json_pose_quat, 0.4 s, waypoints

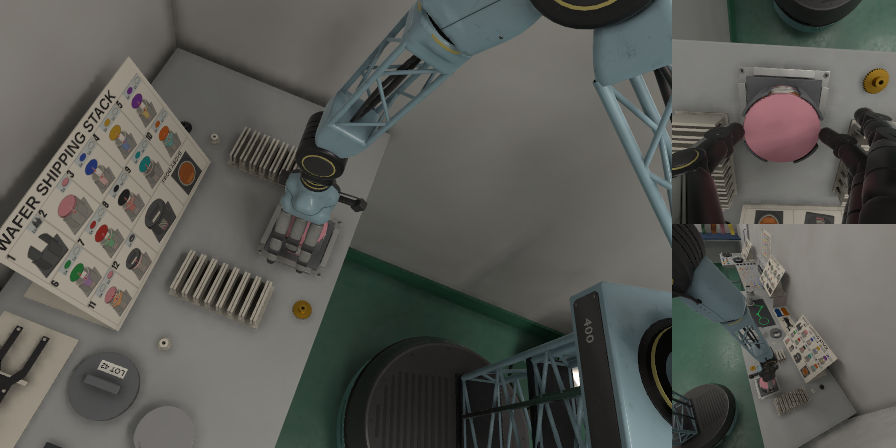R 576 -306 86, 0 0 -100, 24 97 0, 94, tips 0 -62 176, 30 94 176, 0 55 178, -30 98 175. Camera 640 159 1008, -13 -45 -88, -98 -9 19
{"arm": {"position": [0.576, -0.306, 0.086], "rotation": [0.002, -0.121, -0.993, 0.002], "gripper": 0.094, "thumb": [0.000, -0.062, 0.176], "index": [0.030, 0.094, 0.176], "middle": [0.000, 0.055, 0.178], "ring": [-0.030, 0.098, 0.175]}}

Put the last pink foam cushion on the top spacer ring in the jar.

{"arm": {"position": [0.575, -0.306, 0.086], "gripper": 0.103, "thumb": [0.000, -0.072, 0.179], "index": [0.030, 0.092, 0.177], "middle": [0.000, 0.063, 0.181], "ring": [-0.030, 0.094, 0.176]}}
